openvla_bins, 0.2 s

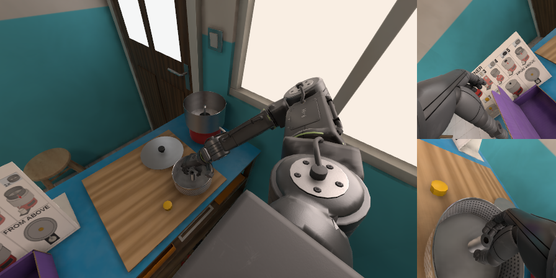R -66 144 699, 0 68 73, -97 -18 18, 34, tips 13 17 104, 18 62 105, 3 64 105, -11 65 102, -23 66 92. L -528 250 177, 0 68 73, 73 50 -47, 81, tips 13 10 103, 18 -89 104, 3 -90 105, -11 -90 102, -24 -88 86. Base. Head -47 47. Camera 664, 0 -68 -73

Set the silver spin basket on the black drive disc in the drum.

128 128 129 128 128 128 84 128 130 128 128 126 128 128 126 128 128 125 128 128 126 128 128 128 128 128 128 128 255 128 128 128 128 128 128 128 128 128 128 128 128 128 128 128 128 128 128 128 128
